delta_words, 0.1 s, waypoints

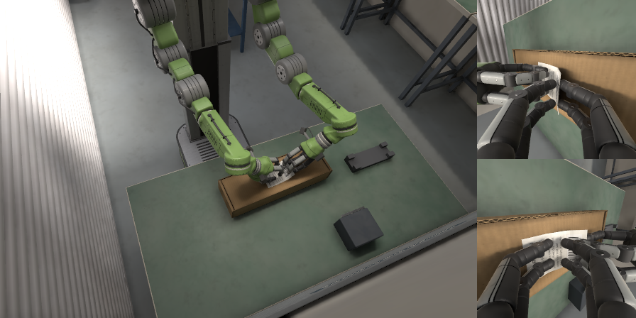R 178 981 482, 58 77 25, 71 -63 31, 11, tips 19 -12 146, 18 15 147, -18 15 147, -18 -11 146. L 234 967 500, -63 72 -29, 65 70 29, 2, tips 18 10 147, 18 -8 147, -18 -9 147, -18 9 147. Base. Camera 1936, 4 88 48, 100 -4 0

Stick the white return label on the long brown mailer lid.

R right 1 down 8 away 3 tipaway 1 open 5t500495502i500500500m500500500r500493502 L right 2 down 2 tipaway 1 tipright 1 open 8t500505500i500494500m500494500r500506500 B500500500
